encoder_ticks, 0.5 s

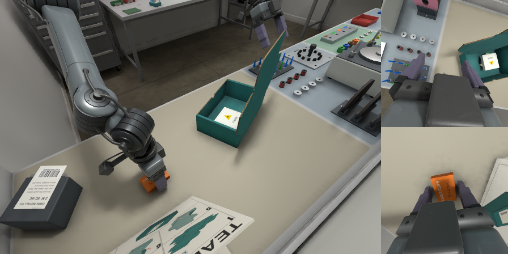R joints -1 20 -5 68 -41 -58 -55, 364 -343 19, 0 0 -100, 99 12 0, 67. L joints -22 51 -63 126 59 -43 25, 245 238 209, 64 4 -77, 6 -100 0, 94. Torso joints 684. Camera 634 -366 496, -57 33 -75, 55 83 -5
2042,2279,1991,2816,1581,1384,1425,67,1798,2633,1329,3477,2718,1562,2335,94,684

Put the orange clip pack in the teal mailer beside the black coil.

2045,2280,1984,2806,1591,1393,1420,64,1798,2633,1329,3477,2718,1561,2335,94,684
